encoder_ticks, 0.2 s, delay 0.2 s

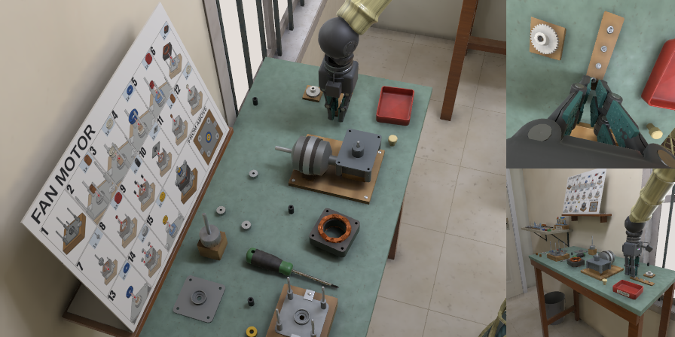R joints 109 40 41 102 -81 -52 -38, 735 -255 32, 0 0 -100, -100 0 0, 12. Torso joints 717. Camera 446 786 1278, 27 -53 -80, -93 -34 -9
3285,2501,2520,3203,1132,1452,1616,12,717

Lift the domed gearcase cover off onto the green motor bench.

3350,2495,2540,3269,1154,1409,1667,49,717
